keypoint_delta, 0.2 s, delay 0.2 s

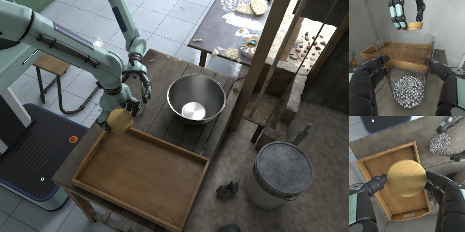R -175 889 585, 0 100 0, 70 0 72, 90, tips 0 -59 176, 15 54 178, -15 55 178. L -151 980 761, 0 17 -99, -100 0 0, 88, tips 0 57 176, 15 -53 178, -15 -54 178. Camera 1096, 3 83 56, 100 -3 0

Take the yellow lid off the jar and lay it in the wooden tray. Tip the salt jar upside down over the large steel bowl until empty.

R493576445513499507485499492t500528497i500477498m500477498 L526418491527488495496508507t500475497i500524497m500523498
